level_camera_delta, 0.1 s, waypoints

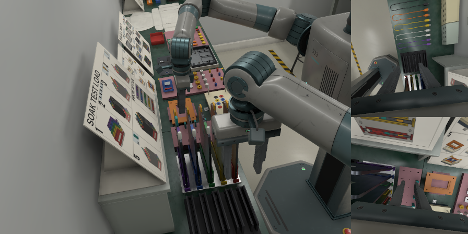R -55 712 876, -9 100 -1, -14 0 99, 30. L 98 539 415, 0 100 0, -99 0 -14, 60. Camera 893, -7 65 75, 99 11 0

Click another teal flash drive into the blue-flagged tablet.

R507599547500500499500 L500500501500500500500
